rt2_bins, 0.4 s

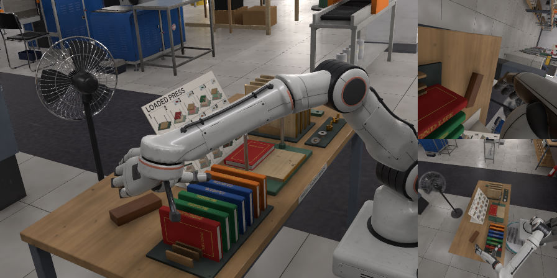R 543 371 190, 12 -84 -52, 92 29 -26, 136, tips 21 -43 157, 30 176 157, 6 176 158, -18 176 153, -42 172 125. Base. Camera -136 1120 762, 53 -74 -41, -83 -56 -8

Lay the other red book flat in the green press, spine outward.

0 94 163 74 104 84 102 0 128 128 128 128 128 128 128 128 128 128 128 128 128 128 128 128 128 128
